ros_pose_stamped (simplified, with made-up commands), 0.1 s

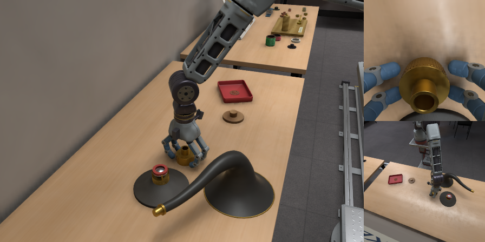R 776 332 8, 0 -1 -100, -97 25 0, 57, tips 18 -36 136, 18 37 137, -18 37 137, -18 -37 137. Camera 478 1095 677, 31 -78 -54, -93 -36 -2
pose: {position: {x: 0.7763, y: 0.3324, z: 0.0085}, orientation: {x: 0.610, y: -0.792, z: 0.003, w: 0.002}}
gripper: {position: 0.0569}
thumb: {thumb_x: 0.0180, thumb_y: -0.0363, thumb_z: 0.1363}
index: {index_x: 0.0184, index_y: 0.0366, index_z: 0.1367}
middle: {middle_x: -0.0184, middle_y: 0.0368, middle_z: 0.1366}
ring: {ring_x: -0.0184, ring_y: -0.0366, ring_z: 0.1366}

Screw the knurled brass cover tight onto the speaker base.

pose: {position: {x: 0.7762, y: 0.3322, z: 0.0088}, orientation: {x: 0.610, y: -0.792, z: 0.003, w: 0.001}}
gripper: {position: 0.0523}
thumb: {thumb_x: 0.0180, thumb_y: -0.0328, thumb_z: 0.1323}
index: {index_x: 0.0184, index_y: 0.0331, index_z: 0.1327}
middle: {middle_x: -0.0184, middle_y: 0.0333, middle_z: 0.1326}
ring: {ring_x: -0.0184, ring_y: -0.0331, ring_z: 0.1326}
